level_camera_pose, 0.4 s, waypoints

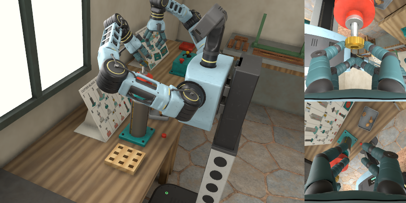R 62 497 1312, 0 100 0, 96 0 30, 27, tips 18 -22 131, 19 21 131, -19 21 131, -19 -22 131. L 30 513 1170, 67 72 18, -24 -1 97, 31, tips 19 22 130, 19 -25 131, -19 -5 125, -19 6 125. Base. Camera 954, 6 53 85, 99 -11 0
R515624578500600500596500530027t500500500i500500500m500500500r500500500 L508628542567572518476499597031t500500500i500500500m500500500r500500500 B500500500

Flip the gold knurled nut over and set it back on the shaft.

L507633542567572518476499597016t500476490i500539480m500515492r500485491
